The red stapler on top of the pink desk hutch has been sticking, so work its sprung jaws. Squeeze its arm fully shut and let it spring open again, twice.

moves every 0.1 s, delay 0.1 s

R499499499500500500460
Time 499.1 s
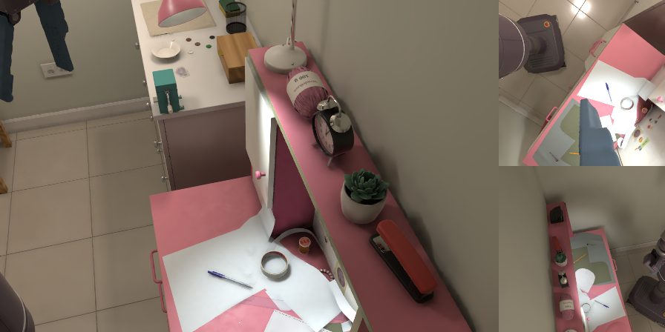C547 R416633432500600500550500586116e374558394

R506498495500499498460
R517498488500497496460
R529499481499495494460
R540500474499494492460
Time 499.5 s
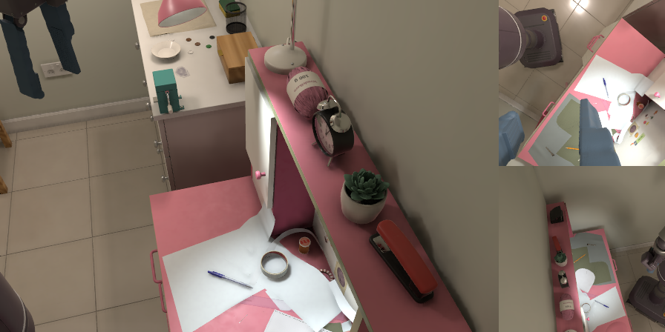C547 R424634428505600499546498589054e375558392

R544500472499493491460
R546499471499493491460
R546499472498493490500
R545500473498493490500
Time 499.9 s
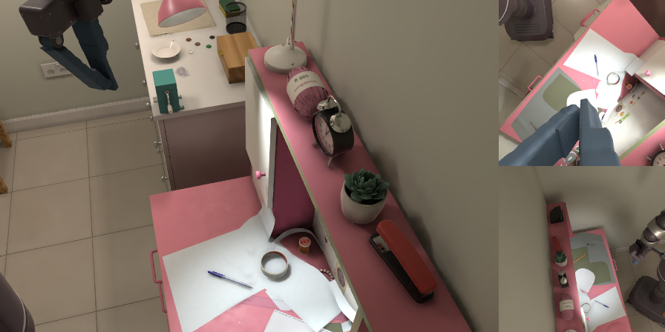C547 R444634416517599499536495593000e381559386

R545500473499493489500
R545500472499493489500
R545500473498492490500
R546502474498492490500
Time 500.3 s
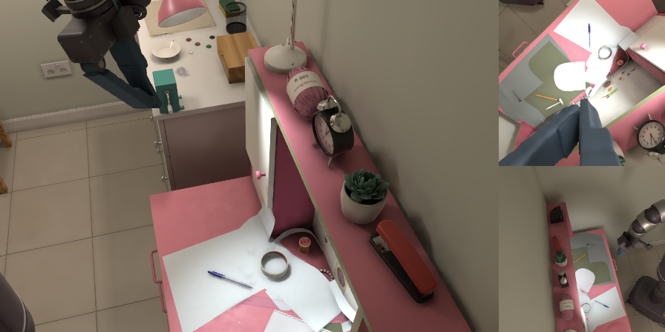C547 R464635404530596500524493597000e388561380

R546503475499493489500
R545503474499493489500
R544502475499493490500
R546502476499493489500
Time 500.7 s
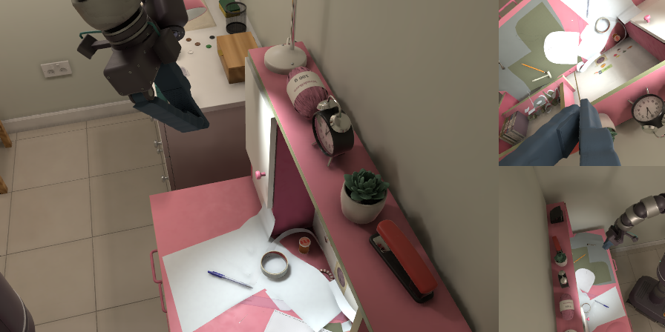C547 R483636395540592502514492599000e394563374

R546503476498493489500
R546504477499493489500
R546505478499493489500
R546506479499493489500
